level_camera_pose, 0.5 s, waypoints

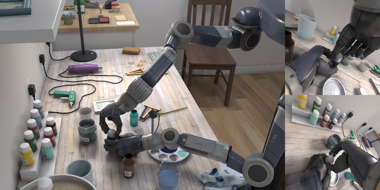R -108 688 850, 0 100 0, -88 0 48, 30, tips 17 19 125, 24 64 126, 6 64 125, -9 40 66, -22 39 59. L -105 733 846, -66 41 63, 71 8 70, 28, tips 15 -26 124, 24 -68 125, 7 -70 125, -10 -43 56, -22 -42 51. Camera 768, 1 53 85, 100 -2 0
R473672462500600500412500548030t500500500i500500500m500500500r500500500l500500500 L474683462434541563571508570028t500500500i500500500m500500500r500500500l500500500

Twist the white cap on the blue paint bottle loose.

R473672462500600500412500548005t505556472i496475487m499477486r499500496l501500497 L474683462434541563571508570013t502465486i498519494m499517494l501501500
